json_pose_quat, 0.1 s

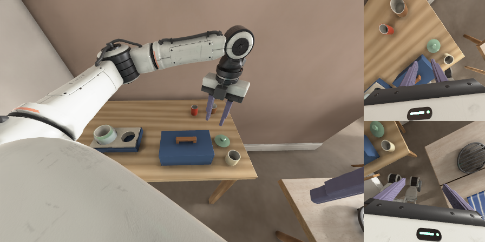R 330 -230 218, 0 0 -100, 0 -100 0, 128. L 489 105 157, -1 0 -100, 0 -100 0, 45. Base. Head 31 46. Camera 138 42 496, 59 36 -73, 52 -85 0
{"right": {"position": [0.330, -0.230, 0.218], "rotation": [0.000, -1.000, 0.000, 0.000], "gripper": 0.128}, "left": {"position": [0.489, 0.105, 0.157], "rotation": [0.001, -1.000, -0.001, 0.005], "gripper": 0.045}, "base": [0.000, 0.000, 0.000], "head": [0.549, 0.811]}

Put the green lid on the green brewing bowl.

{"right": {"position": [0.330, -0.230, 0.217], "rotation": [0.001, -1.000, 0.000, 0.000]}, "left": {"position": [0.511, 0.069, 0.134], "rotation": [-0.001, -1.000, 0.000, 0.000]}}
